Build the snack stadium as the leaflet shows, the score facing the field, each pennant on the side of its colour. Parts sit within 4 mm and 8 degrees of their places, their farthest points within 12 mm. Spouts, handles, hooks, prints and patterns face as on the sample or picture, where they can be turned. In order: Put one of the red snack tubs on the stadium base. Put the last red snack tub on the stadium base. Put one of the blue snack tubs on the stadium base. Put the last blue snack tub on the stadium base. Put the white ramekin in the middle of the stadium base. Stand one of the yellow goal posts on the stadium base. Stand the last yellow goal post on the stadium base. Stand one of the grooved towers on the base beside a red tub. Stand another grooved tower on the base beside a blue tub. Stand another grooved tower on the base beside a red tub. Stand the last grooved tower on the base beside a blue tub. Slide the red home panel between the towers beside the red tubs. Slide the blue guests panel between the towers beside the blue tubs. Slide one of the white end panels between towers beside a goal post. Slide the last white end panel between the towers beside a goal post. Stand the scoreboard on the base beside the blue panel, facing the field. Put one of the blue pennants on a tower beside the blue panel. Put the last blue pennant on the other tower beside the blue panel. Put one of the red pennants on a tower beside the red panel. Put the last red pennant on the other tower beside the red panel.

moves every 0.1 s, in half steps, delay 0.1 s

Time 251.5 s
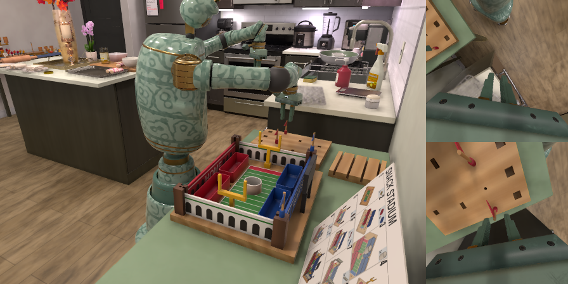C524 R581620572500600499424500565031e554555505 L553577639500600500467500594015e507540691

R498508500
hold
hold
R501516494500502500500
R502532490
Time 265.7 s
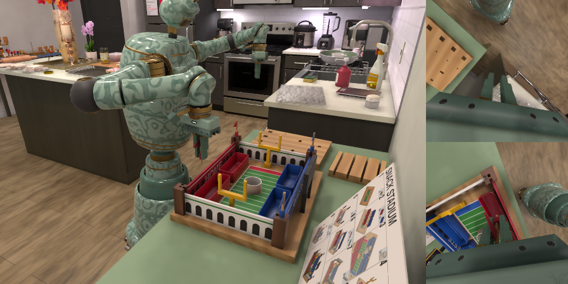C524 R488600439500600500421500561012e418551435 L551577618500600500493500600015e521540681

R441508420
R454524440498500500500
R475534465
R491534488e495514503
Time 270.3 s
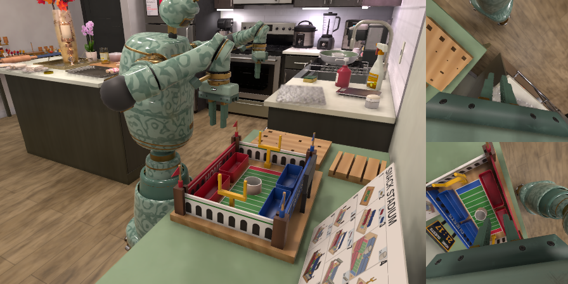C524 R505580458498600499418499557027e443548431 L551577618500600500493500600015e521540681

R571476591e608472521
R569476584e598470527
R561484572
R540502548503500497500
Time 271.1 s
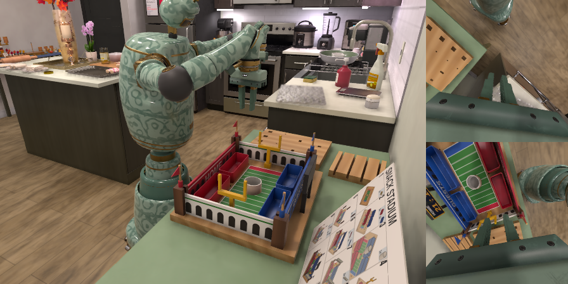C524 R527577484500600500418500557027e475544438 L551577618500600500493500600015e521540681

hold
hold
hold
hold
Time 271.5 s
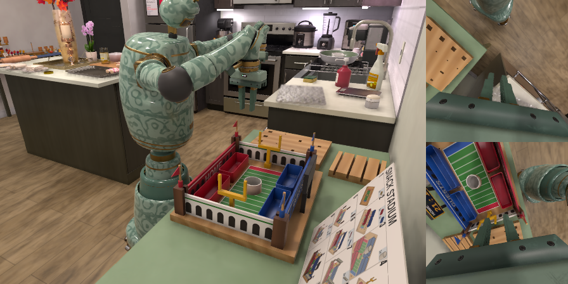C524 R527577484500600500418500557027e475544438 L551577618500600500493500600015e521540681

hold
hold
hold
hold
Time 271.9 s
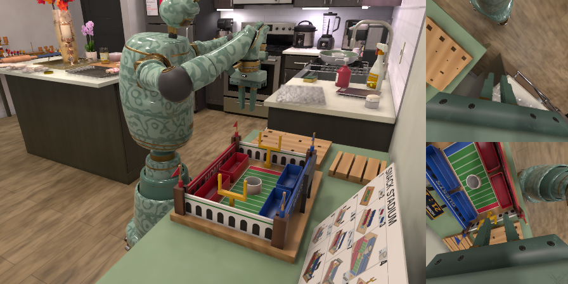C524 R527577484500600500418500557027e474544438 L551577618500600500493500600015e521540681

done
